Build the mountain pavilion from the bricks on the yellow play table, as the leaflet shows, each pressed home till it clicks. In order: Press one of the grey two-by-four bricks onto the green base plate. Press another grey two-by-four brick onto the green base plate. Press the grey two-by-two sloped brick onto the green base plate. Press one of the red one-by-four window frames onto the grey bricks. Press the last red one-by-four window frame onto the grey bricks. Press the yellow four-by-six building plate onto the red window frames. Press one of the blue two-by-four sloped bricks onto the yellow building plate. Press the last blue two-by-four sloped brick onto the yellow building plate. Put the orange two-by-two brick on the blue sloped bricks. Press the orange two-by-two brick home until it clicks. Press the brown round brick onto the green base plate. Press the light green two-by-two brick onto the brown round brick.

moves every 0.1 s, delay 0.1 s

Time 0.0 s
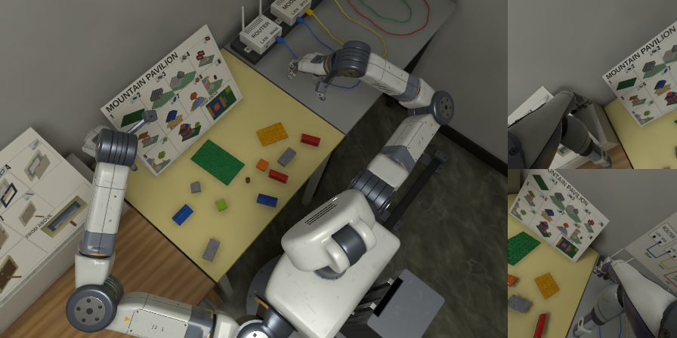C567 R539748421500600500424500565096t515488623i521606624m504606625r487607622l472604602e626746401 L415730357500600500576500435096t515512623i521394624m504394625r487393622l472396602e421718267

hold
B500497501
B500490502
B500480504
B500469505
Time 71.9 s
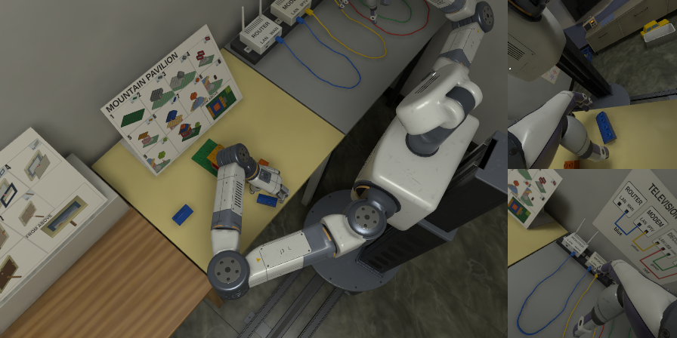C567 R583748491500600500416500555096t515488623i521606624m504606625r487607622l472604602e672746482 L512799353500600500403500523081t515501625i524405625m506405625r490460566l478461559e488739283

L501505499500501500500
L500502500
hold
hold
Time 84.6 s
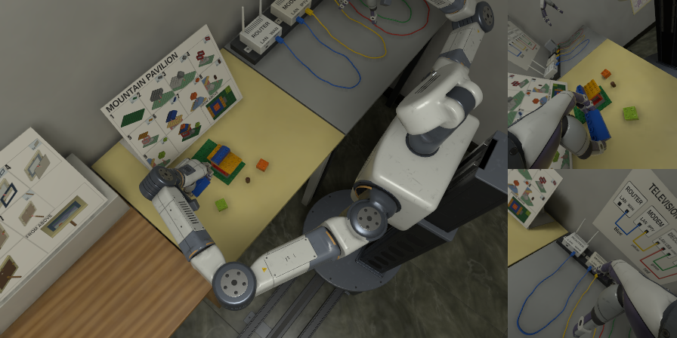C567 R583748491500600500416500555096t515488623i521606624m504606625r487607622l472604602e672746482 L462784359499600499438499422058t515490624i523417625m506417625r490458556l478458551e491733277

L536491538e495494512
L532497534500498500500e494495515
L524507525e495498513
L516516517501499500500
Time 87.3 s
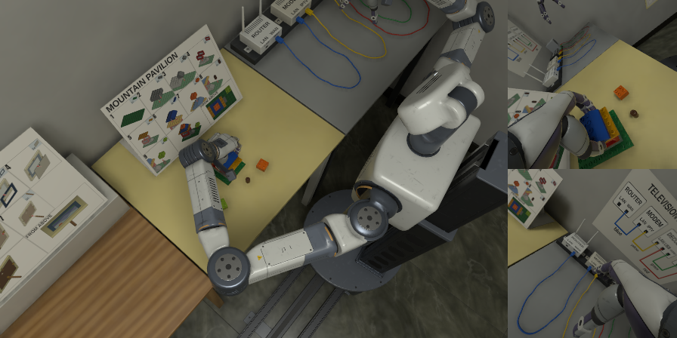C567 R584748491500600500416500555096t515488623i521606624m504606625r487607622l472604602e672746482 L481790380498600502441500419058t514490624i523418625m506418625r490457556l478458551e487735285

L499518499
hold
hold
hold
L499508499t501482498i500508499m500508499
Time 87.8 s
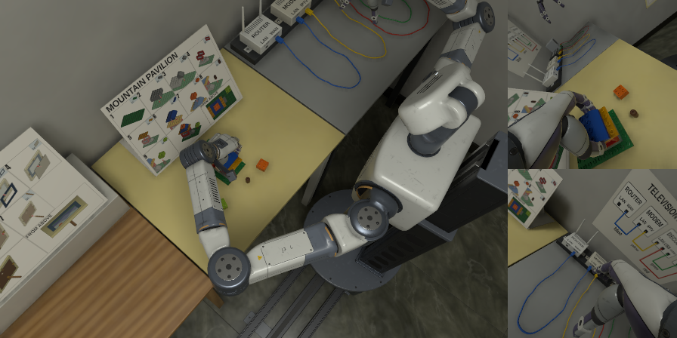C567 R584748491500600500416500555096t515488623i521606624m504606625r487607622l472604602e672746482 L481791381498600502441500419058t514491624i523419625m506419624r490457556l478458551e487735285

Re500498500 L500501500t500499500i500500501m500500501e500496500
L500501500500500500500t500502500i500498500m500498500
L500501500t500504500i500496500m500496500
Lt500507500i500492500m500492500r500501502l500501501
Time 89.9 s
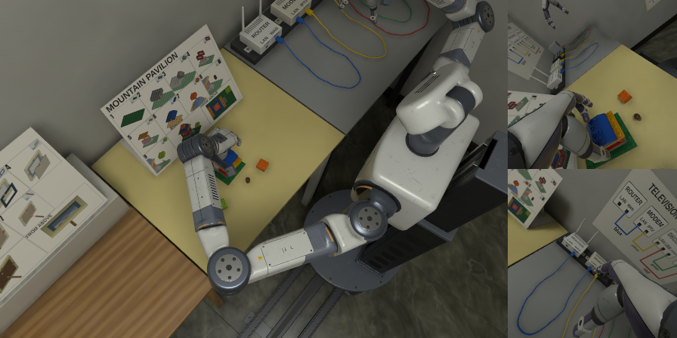C567 R583748491500600500416500555096t515488623i521606624m504606625r487607622l472604602e672746482 L481782381498600502441500419071t515504624i520401625m505437613r490460566l479461560e488732284

Lt500504499m501505481
Lm501501492
hold
hold
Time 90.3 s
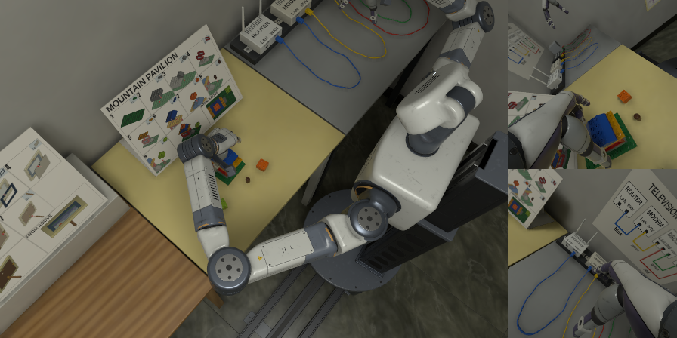C567 R583748491500600500416500555096t515488623i521606624m504606625r487607622l472604602e672746482 L481782381498600502441500419072t515512623i515394623m506456575r490460566l479461560e488732284

L503497500t500490501i500517502
L508495501500499500500t500488501i500518502
L519498502500498499500t500486501i500515501
L531504502499496499500t500488500i500511500e502497496
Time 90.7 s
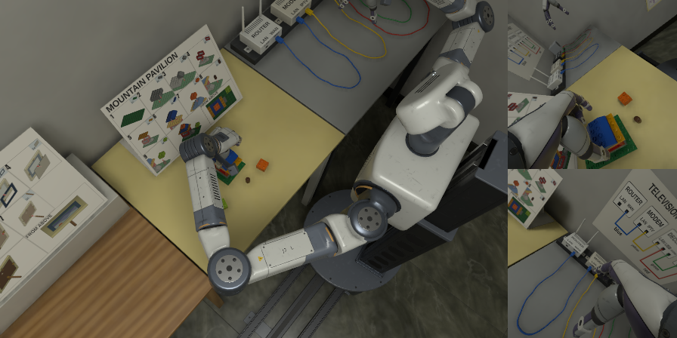C567 R583748491500600500416500555096t515488623i521606624m504606625r487607622l472604602e672746482 L483781381498600502442500418054t515502624i515411625m506457574r490460566l479461560e488731284

L540513503499495499500t500487500i500510500e502497496
L543521503499495499500t500489500i500504500
L539527503500495499500t500496500i500503500
L532529502500496499500t500497500
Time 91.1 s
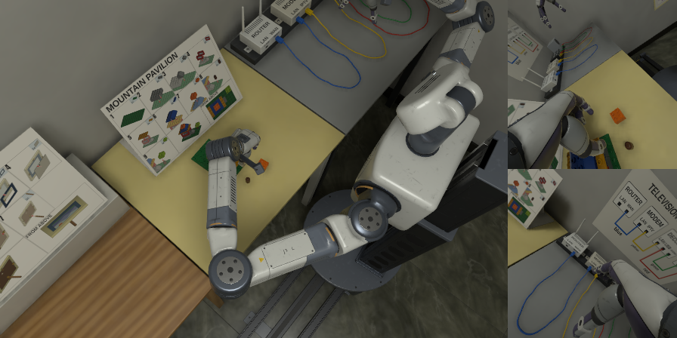C567 R583748491500600500416500555096t515488623i521606624m504606625r487607622l472604602e672746482 L500787382499600500448500415034t515487624i515420626m506457574r490460566l479461560e489731282

L522527502500497499500t500499500i500504500
L515525501t501491499i501511499m500500498r500500498l500500498
L508519501t500499500i500499500m499500500r499500500l501500500
L504514500i500496500m500500501r500500501l500500501
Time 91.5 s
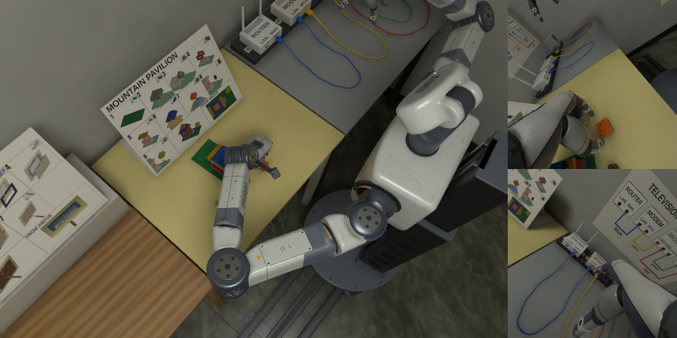C567 R583748491500600500416500555096t515488623i521606624m504606625r487607622l472604602e672746482 L508797383500600500451500413029t515484624i515425625m506457574r490460565l479461559e488734284

L501508500m500500501l500500501e499499502
hold
L499501500
hold
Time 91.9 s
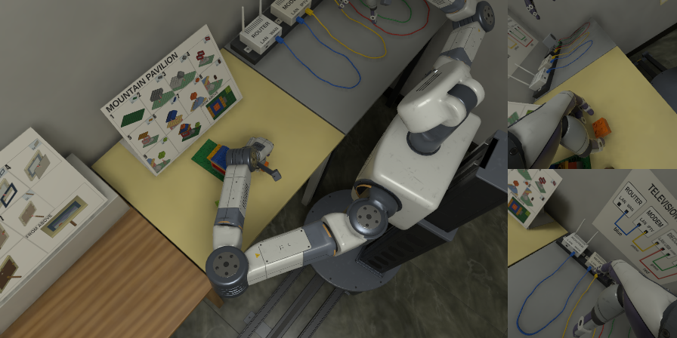C567 R583748491500600500416500555096t515488623i521606624m504606625r487607622l472604602e672746481 L509801383500600500451500413031t515485624i515422625m506457574r490460566l479461560e488735284

L500500500
hold
L500500500
L500505500
L499511500t500494500i500505500
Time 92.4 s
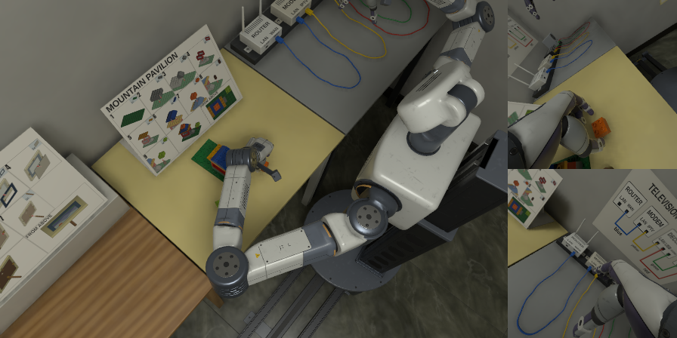C567 R583748491500600500416500555096t515488623i521606624m504606625r487607622l472604602e672746481 L509802383500600500451500413032t515485624i515421625m506457574r490460566l479461560e488735284

L499513500500501500500
L499511501t500494500i500505500
L500506500t500496500i500505500
L500503500t500496500i500505500
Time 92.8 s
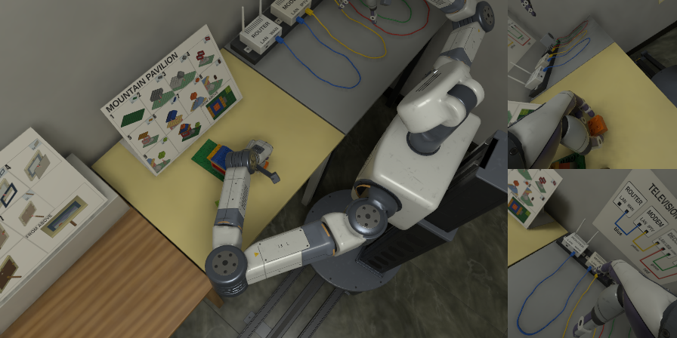C567 R583748491500600500416500555096t515488623i521606624m504606625r487607622l472604602e672746481 L508806384500600500450500413024t515480624i515426625m506457574r490460566l479461560e487737285

Lt500496500i500505500
L500500500t500496500i500505500
Lt500495500i500505500
Lt500497499i500504499
Lt501490497i501510497m500500498r500500498l500500498
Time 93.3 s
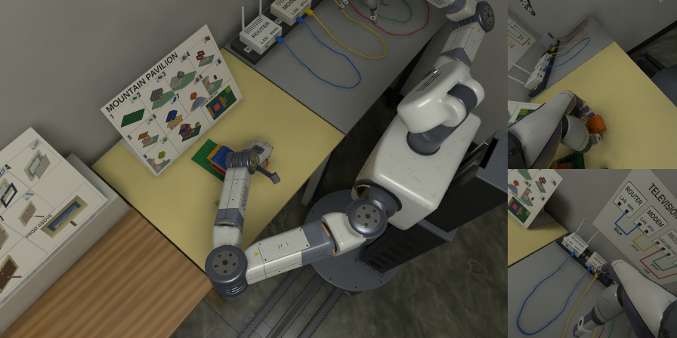C567 R583748491500600500416500555096t515488623i521606624m504606625r487607622l472604602e672746481 L508807384500600500450500413016t515475625i515432626m506457574r490460566l479461560e487737285

Lt501484495i502516495m500500497r500500497l501500497
Lt501483495i502516495m500500497
Li502516495m500500497r500500497l501499497
Lt501483496m500500497r500500497
Lm500500497l500500498
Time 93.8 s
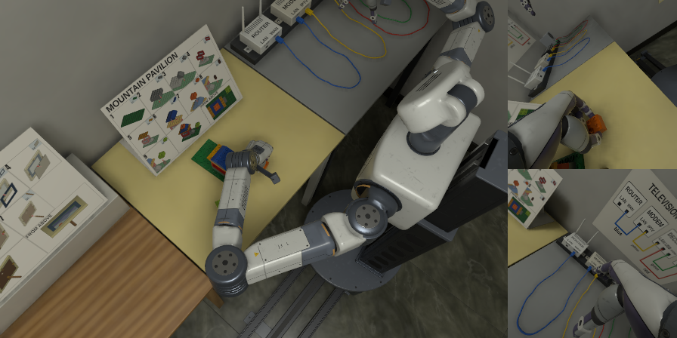C567 R583748491500600500416500555096t515488623i521606624m504606625r487607622l472604602e672746481 L508807383500600500450500413015t515474624i515433625m506456571r491460563l479461556e487737285

L500499500m500500497r500500497l500500498
L500495500
L500488500m500500497r499500497l500499498
L498477500
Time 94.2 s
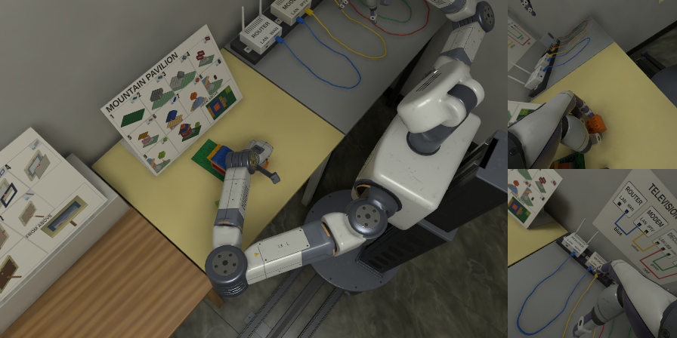C567 R583748491500600500416500555096t515488623i521606624m504606625r487607622l472604602e672746481 L508806383500600500450500413015t515474624i515433625m506456567r491460559l479460554e487737285

L494467500m500500497r500499498l500499498
L485459500500501500500e502484497
L477457500500503500500e502483496
L467460499500504500500m500498499r499499499l500499499
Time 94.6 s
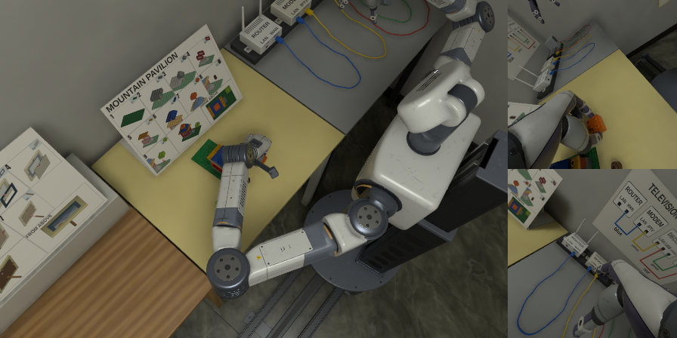C567 R583748491500600500416500555096t515488623i521606624m504606625r487607622l472604602e672746481 L507796383500600500450500413015t515474624i515433625m506456564r490459557l478459552e488733283

L460467499500505499500
L457476499500505499500
L459488499500505500500r500498499
L465499500500504500500
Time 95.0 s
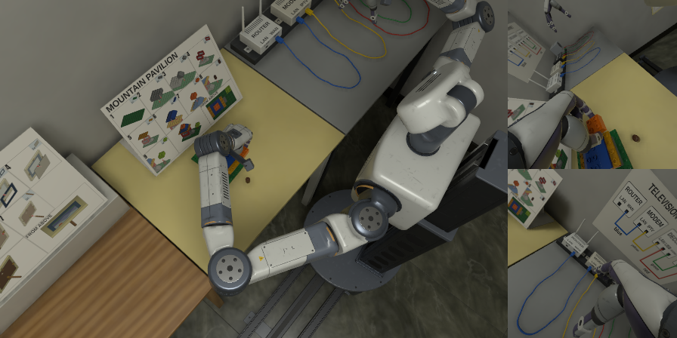C567 R583748491500600500416500555096t515488623i521606624m504606625r487607622l472604602e672746481 L490779383501600501444501417016t515474624i515433625m506455563r490458556l478458551e488729284

L472506500500503500500
L483511500e498503505
L493511500e499499503
L499508499
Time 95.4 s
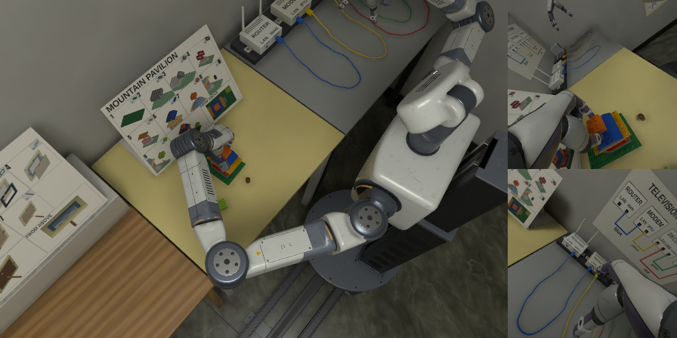C567 R583748491500600500416500555096t515488623i521606624m504606625r487607622l472604602e672746481 L478780382501600501441502420016t515474624i515433625m506455562r490457555l478458550e487731288

hold
L500501500
hold
hold
hold
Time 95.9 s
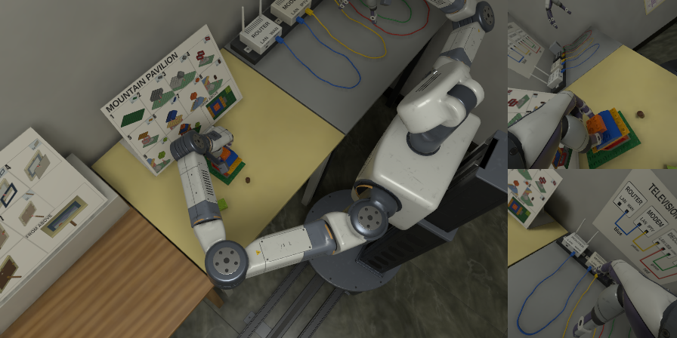C567 R583748491500600500416500555096t515488623i521606624m504606625r487607622l472604602e672746481 L477782382501600501441501420016t515474624i515433625m506455562r490457555l478458550e486731288

L501502500499500501500
L501505501
L500505501499500501500
L500504500
hold
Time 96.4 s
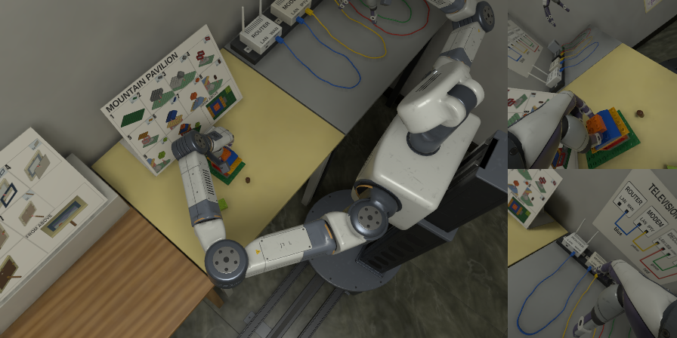C567 R583748491500600500416500555096t515488623i521606624m504606625r487607622l472604602e672746481 L478784382499600500441500420016t515474624i515433625m506455562r490457555l478458550e486731288

hold
L500501500
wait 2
L500501501t502475492i504524492r500500501l500500501
L500502501t503470489i505529489
L500505500t503469488
L500507499i503530488
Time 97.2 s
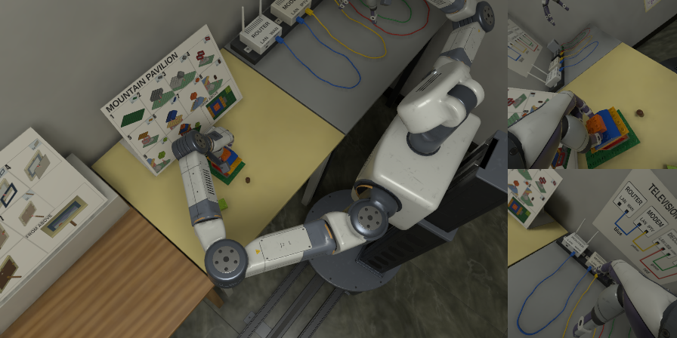C567 R583748491500600500416500555096t515488623i521606624m504606625r487607622l472604602e672746481 L478784382499600500441499419015t515474624i515434625m506455563r490457556l478458551e486731288

L500510499t502470489r500500499
L500513499
hold
L499512499
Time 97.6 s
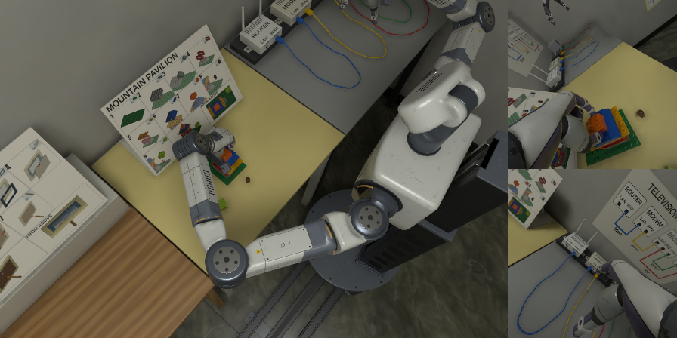C567 R584748491500600500416500555096t515488623i521606624m504606625r487607622l472604602e672746481 L478785383499600501441500419014t516473624i521434625m506454563r490457556l478458551e486732288

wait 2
L500506499t501484496i498516495
L500501500499500500500t500501500i500501500
L500500500500500500500t500502500i501498500
L500500500t500503500i501496500
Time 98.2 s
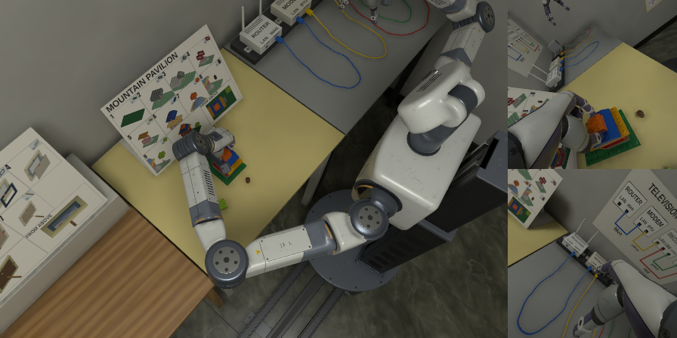C567 R583748491500600500416500555096t515488623i521606624m504606625r487607622l472604602e672746481 L478785383500600500441500419015t515474624i520433625m506454563r490457556l478458551e486732288

Lt500507500i500493500m500501503r500501502l500500501
Li497492500m500501506r500503503l501503503
Lt500504500i496493500r500501505l500501503
L500499500t499500500i495498500m500500506r500501503l501502505
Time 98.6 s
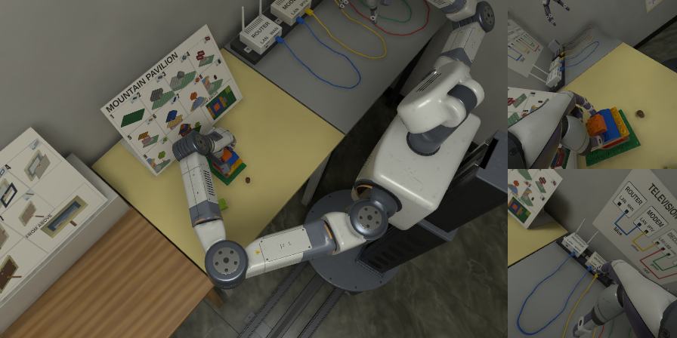C567 R583748491500600500416500555096t515488623i521606624m504606625r487607622l472604602e672746481 L478785383500600501441500419025t516481624i521426626m506456566r490458558l478459553e486732288

L500492500i497502500m500500505r500500502l501501504
L500484500i498503500m500501505r500501505l501501504
L500483500
L500486500r500501503
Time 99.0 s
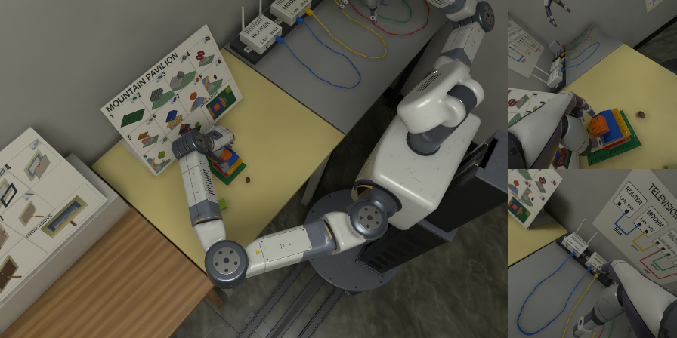C567 R583748491500600500416500555096t515488623i521606624m504606625r487607622l472604602e672746481 L478781383499600501441500419026t515481624i516425626m506456573r490459562l479461558e486731288

L499492500r500500502l500500501
Lr500500501
hold
hold
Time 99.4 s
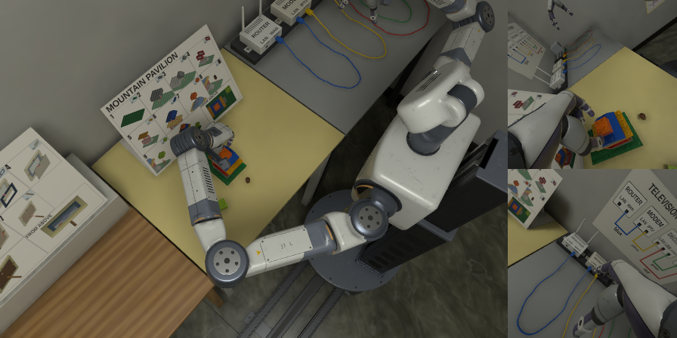C567 R583748491500600500416500555096t515488623i521606624m504606625r487607622l472604602e672746481 L478778383500600501441500419025t515481624i515426626m506457574r490460566l478461560e486730288

Lt505498501i500496500m500500501
Lt529484498i501477498m499501515r500500505l500500501
Lt549463485i505454490m497472545r498491535l500500514
Lt546444468i508445478m497419544r494448553l493477540
Lt518438457i509460477m499399512r492404529l483434535
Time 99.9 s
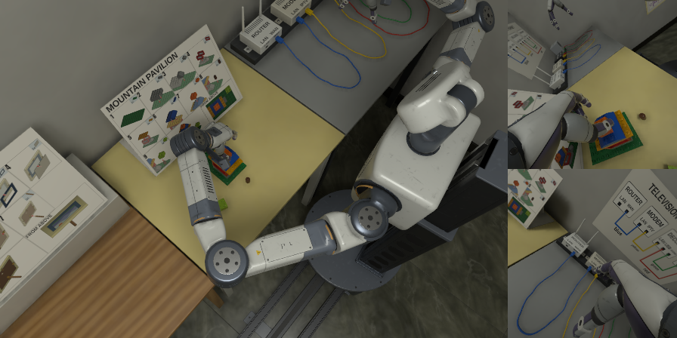C567 R583748491500600500416500555096t515488623i521606624m504606625r487607622l472604602e672746481 L478778383500600501441500419025t556457617i518389621m504444610r490458591l479462570e486730288

Lt490449462i507478482m501426485r495413498l479421508
Lt489474479l487444486
Lt495493494i500500501m500494495l498483490
Lt500508507i494523519m499520512r501506504l500497497
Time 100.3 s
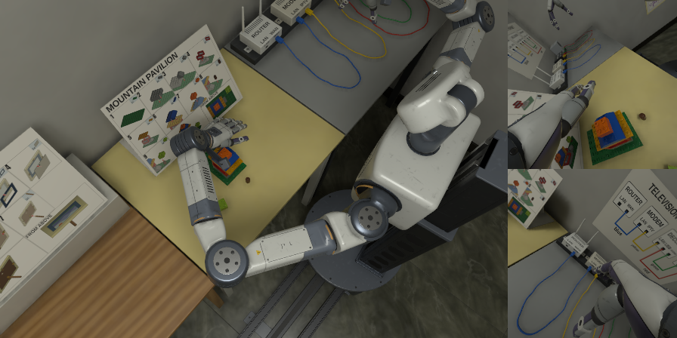C567 R583748491500600500416500555096t515488623i521606624m504606625r487607622l472604602e672746481 L478778383500600501441500419029t561399574i526358599m504353608r483362605l459382590e486730288

Lt494522514i490555529m499567515r502546517l503519511
Lt482534512i493579521m501595482r505587496l511559508
Lt469542501i498568505m503575456r506583458l517575479
Lt471535493i501540496m502533458r506546451l513553459
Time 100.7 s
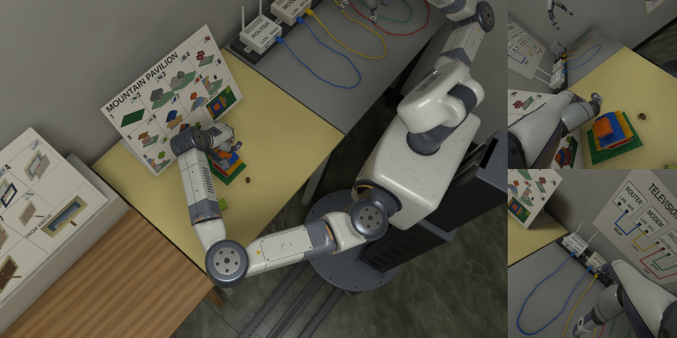C567 R583748491500600500416500555096t515488623i521606624m504606625r487607622l472604602e672746481 L478778383500600501441500419000t547426589i516426629m505441609r486435612l467427603e486730288

Li500514497m501506481l509518464
Lt492508497i500504499m500502493r500501492
Lt498502498m500500495r500500495l501500495
L500500500503501498500t498502499r500499495
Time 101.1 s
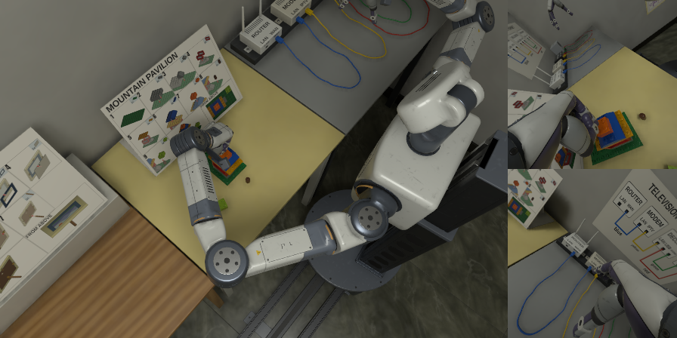C567 R583748491500600500416500555096t515488623i521606624m504606625r487607622l472604602e672746481 L478778383500600501441500419000t524454582i517451625m506457577r490461570l478462561e486730288

L499501499507502494500i500502500r500499497
L498503497511503491500t498502499i500500501
L498505497514504488500e503515491
L498504497515504488500
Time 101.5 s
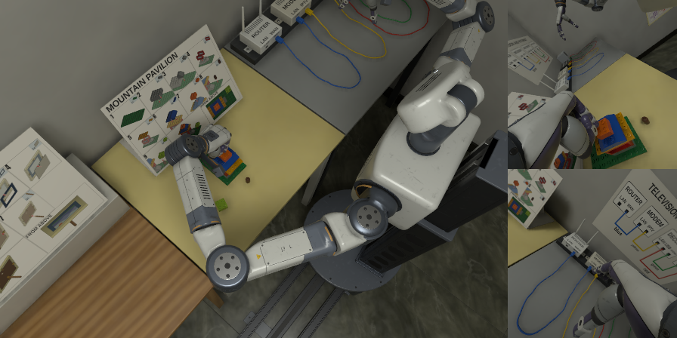C567 R583748491500600500416500555096t515488623i521606624m504606625r487607622l472604602e672746481 L478778383509599512439515422000t522456580i517453624m506456574r490460566l478462559e487733286

L498504497513503489500i500501500
L499504498509502492500i500502500
L499505500505501496500i500501500
L500507500i500499500
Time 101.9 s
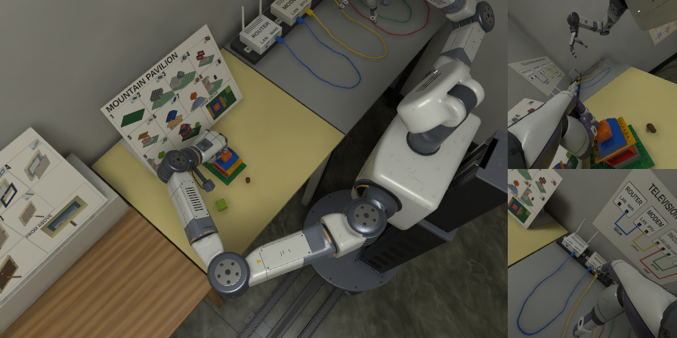C567 R583748491500600500416500555096t515488623i521606624m504606625r487607622l472604602e672746481 L478780382523593528440536429000t521456580i517453624m506456574r490460566l478462559e488739283

L501510500
L500510500
L500509500
L499511500
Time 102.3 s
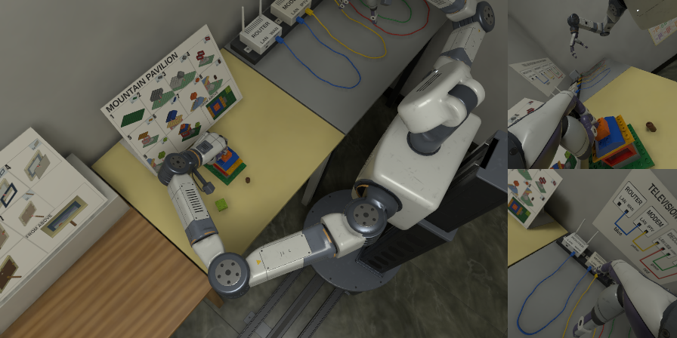C567 R583748491500600500416500555096t515488623i521606624m504606625r487607622l472604602e672746481 L478782382523593529440537429000t521456580i518454624m506456574r490460566l478462559e488741283

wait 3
Li499497501
hold
hold
Li499497501
Li499496501
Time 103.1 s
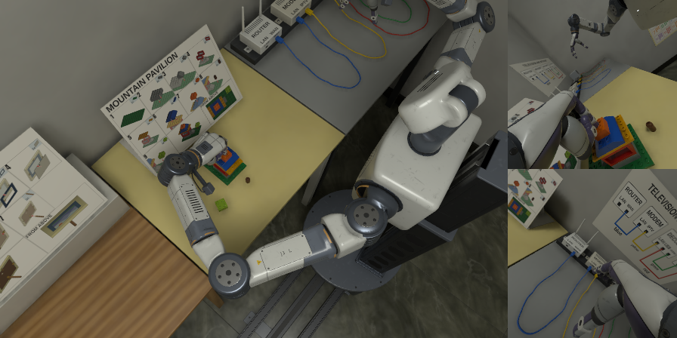C567 R584748491500600500416500555096t515488623i521606624m504606625r487607622l472604602e672746481 L478782382523593530440538430000t521456580i517453624m506456574r490460566l478462559e488741283

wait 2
L500508500i499497501
L500506500
L500504500i499495501
L500502500i499496501
L500501501499500500500i499496501
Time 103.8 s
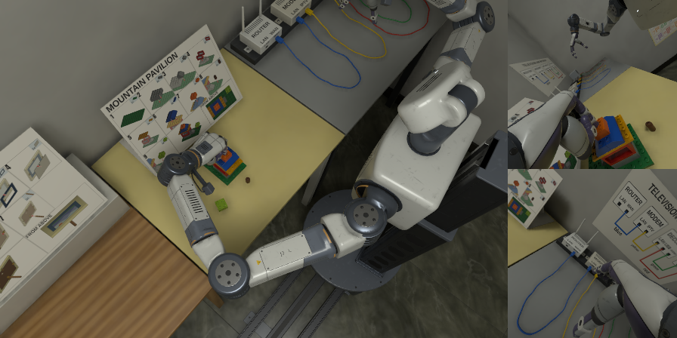C567 R583748491500600500416500555096t515488623i521606624m504606625r487607622l472604602e672746481 L478782382523593529440537429000t521456580i517453624m506456574r490460566l478462559e488741283

L500499501i499495501
L500495500
L500492500499500501500
L501491501492500507500e497484505
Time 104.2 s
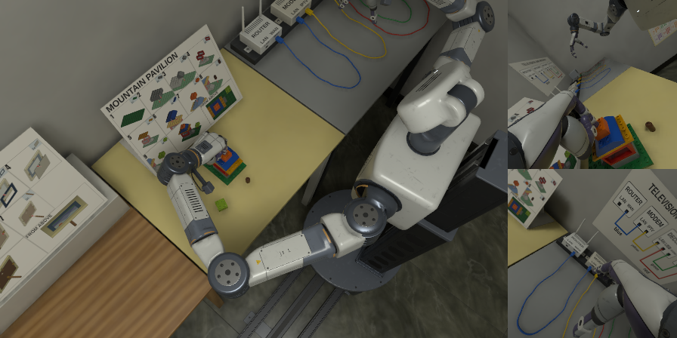C567 R583748491500600500416500555096t515488623i521606624m504606625r487607622l472604602e672746481 L478781382524593528440537429000t521456580i517452624m506456574r490460566l478462559e488741283

L503491503485501513500i500498501
L504491504481501516500i500499500
L503491503482500516500i500501500
L501492502489499511500i500501500
